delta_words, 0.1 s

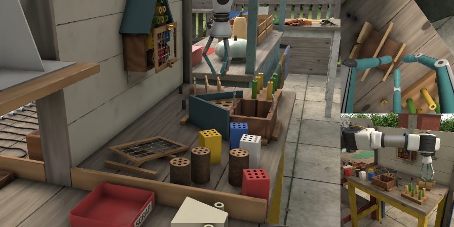R 187 362 1492, 1 99 12, 100 0 -4, 26, tips 0 -19 199, 17 10 199, -17 9 199. Base. Camera 1310, -1 34 94, 100 2 0

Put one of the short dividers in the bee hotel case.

R down 9 open 1t500500500i499500500m500500500 B500500500
